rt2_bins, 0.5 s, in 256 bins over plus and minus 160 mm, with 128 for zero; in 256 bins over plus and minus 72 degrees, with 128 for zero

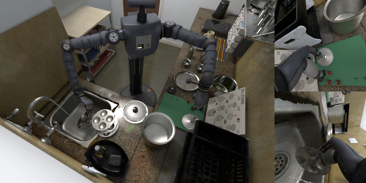R 405 -541 11, 59 -24 -77, 49 87 10, 0, tips 16 42 123, 21 54 125, 4 51 125, -12 50 121, -27 57 108. L 633 224 200, -27 12 -96, -89 34 29, 43, tips 15 -18 125, 24 -76 126, 6 -76 125, -10 -40 66, -22 -39 60. Base. Camera 1012 -303 1028, -56 16 -81, 26 96 1

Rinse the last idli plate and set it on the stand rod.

0 120 138 142 112 133 136 255 128 128 128 128 128 128 128 128 128 128 128 128 128 128 128 140 202 125 117 118 108 172 128 128 128 128 128 128 128 128 128 128 127 128 129 128 128 128 128 128
